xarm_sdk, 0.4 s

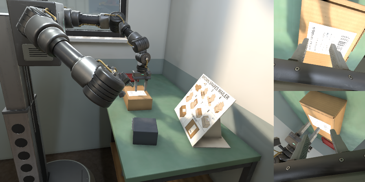R 464 -109 1005, 59 56 -58, -71 2 -71, 50. L 575 5 952, 0 0 -100, -100 2 0, 50. Base. Camera 245 -1074 1407, 25 89 -38, 97 -25 6
right.set_servo_cartesian([463.7, -109.2, 1005.1, -129.4, 23.8, -65.1])
right.set_gripper_position(388)
left.set_servo_cartesian([575.0, 5.5, 952.3, -179.9, 0.0, -91.1])
left.set_gripper_position(388)
base.move(0.0, 0.0, 0.0)

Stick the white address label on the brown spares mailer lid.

right.set_servo_cartesian([463.6, -108.8, 1005.1, -129.3, 23.8, -65.1])
left.set_servo_cartesian([574.7, 2.9, 936.7, -179.9, 0.1, -91.6])
base.move(-0.1, 0.0, 0.0)
